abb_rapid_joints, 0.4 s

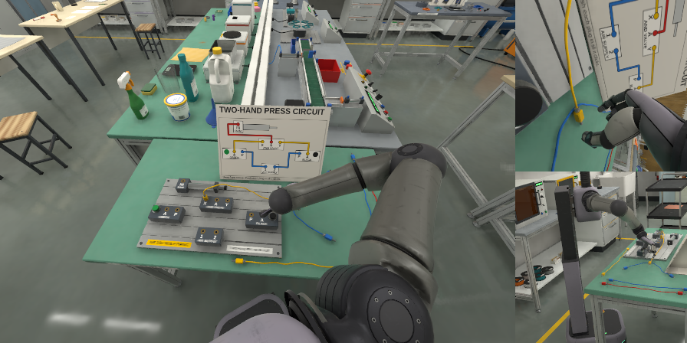R joints 103 67 39 128 33 89 -84, 369 -319 51, -24 -42 -87, 87 -50 0, 28, tips 13 12 104, 13 67 106, 6 37 62, -9 34 55. Torso joints 823. Base. Camera 118 -35 669, 56 -27 -79, -44 -90 0
MoveAbsJ [103.0,66.8,38.7,127.6,33.3,89.0,-84.0], vmax, fine, tool0;
g_MoveTo 27.6;
Set_thumb [12.6,11.7,104.3];
Set_index [12.8,66.9,105.7];
Set_middle [5.5,36.9,62.1];
Set_ring [-8.6,34.0,55.1];
Set_torso [822.9];
Set_base [0.0,0.0,0.0];

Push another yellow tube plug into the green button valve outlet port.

MoveAbsJ [100.7,66.8,39.3,126.1,32.1,87.0,-82.5], vmax, fine, tool0;
g_MoveTo 23.8;
Set_thumb [12.6,15.7,104.3];
Set_index [12.8,62.9,105.7];
Set_middle [5.5,36.6,61.9];
Set_ring [-8.6,33.9,55.0];
Set_base [0.0,0.2,0.0];
